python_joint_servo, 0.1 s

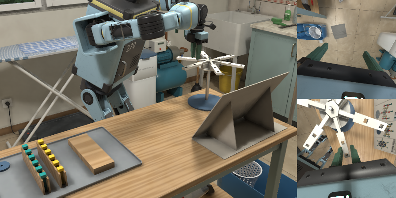R joints 124 20 -91 98 -76 91 18, 452 -43 286, 1 1 -100, 86 -51 0, 24. L joints 112 129 -81 132 -84 99 -126, 162 539 239, 0 0 -100, -77 64 0, 110. Torso joints 460. Base. Camera 911 -1512 770, -39 82 -42, 90 43 0
right.servo_j([2.171, 0.355, -1.597, 1.713, -1.332, 1.584, 0.318])
right.gripper.move(0.024)
left.servo_j([1.951, 2.258, -1.407, 2.312, -1.458, 1.722, -2.207])
left.gripper.move(0.110)
torso.move(0.460)
base.move(0.000, 0.000, 0.000)

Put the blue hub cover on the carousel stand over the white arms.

right.servo_j([2.179, 0.549, -1.584, 1.895, -1.318, 1.604, 0.336])
